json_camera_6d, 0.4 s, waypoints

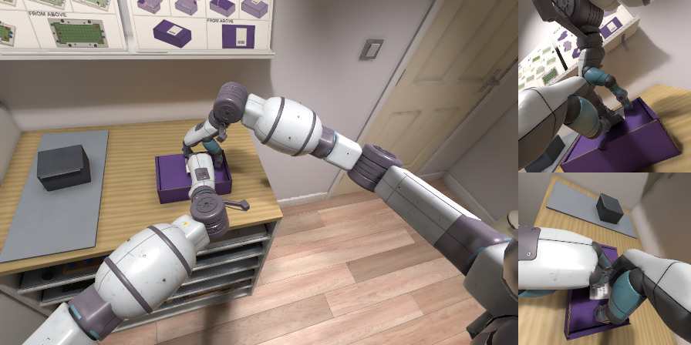R -176 -35 874, 7 67 74, -97 -12 20, 57, tips 21 19 153, 30 95 154, 5 97 154. L -190 -5 841, -33 4 94, 18 98 3, 0, tips 21 -48 152, 30 -65 154, 6 -66 155. Base. Camera 1630, 14 -66 -74
{"right": {"position": [-0.176, -0.035, 0.874], "rotation": [-0.220, 0.733, -0.644, -0.973, -0.118, 0.198], "gripper": 0.057, "thumb": [0.021, 0.019, 0.153], "index": [0.030, 0.095, 0.154], "middle": [0.005, 0.097, 0.154]}, "left": {"position": [-0.190, -0.005, 0.841], "rotation": [0.926, -0.180, 0.332, 0.182, 0.983, 0.027], "gripper": 0.000, "thumb": [0.021, -0.048, 0.152], "index": [0.030, -0.065, 0.154], "middle": [0.006, -0.066, 0.155]}, "base": [0.000, 0.000, 0.000]}

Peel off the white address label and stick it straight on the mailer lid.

{"right": {"position": [-0.176, -0.022, 0.887], "rotation": [-0.214, 0.735, -0.644, -0.971, -0.088, 0.223], "gripper": 0.064, "thumb": [0.021, 0.018, 0.153], "index": [0.032, 0.107, 0.156], "middle": [0.005, 0.098, 0.155]}, "left": {"position": [-0.193, -0.011, 0.842], "rotation": [0.926, -0.182, 0.332, 0.183, 0.983, 0.026], "gripper": 0.000, "thumb": [0.021, -0.048, 0.152], "index": [0.030, -0.066, 0.154], "middle": [0.006, -0.067, 0.155]}, "base": [0.000, 0.000, 0.000]}
